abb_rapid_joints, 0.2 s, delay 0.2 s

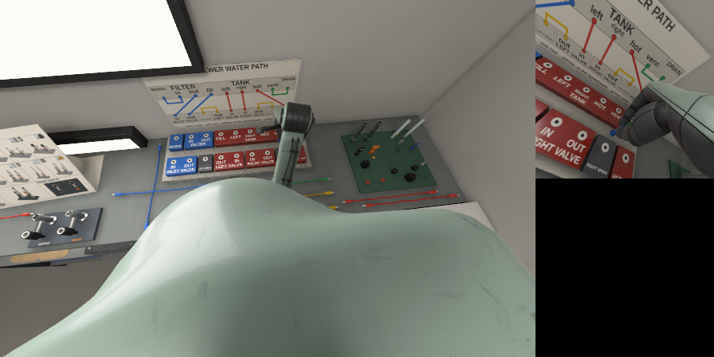R joints 34 15 133 11 -110 -11, 500 -220 1058, 2 -2 -100, 96 -28 3, 0, tips 19 46 149, 22 67 150, 8 53 81, -13 50 72. Torso joints 684. Base. Camera 86 -20 1641, 38 -14 -91, -34 -94 0
MoveAbsJ [34.3,14.7,133.4,11.1,-110.4,-10.5], vmax, fine, tool0;
g_MoveTo 0.0;
Set_thumb [19.4,45.7,148.7];
Set_index [21.8,67.3,150.5];
Set_middle [8.0,52.9,80.9];
Set_ring [-13.5,49.6,71.6];
Set_torso [684.3];
Set_base [0.0,0.0,0.0];

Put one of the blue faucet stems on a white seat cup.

MoveAbsJ [19.0,11.5,138.1,9.1,-111.3,-7.2], vmax, fine, tool0;
Set_thumb [20.4,51.5,147.4];
Set_index [22.6,62.0,148.8];
Set_middle [8.0,52.9,80.8];
Set_ring [-13.5,49.6,71.5];
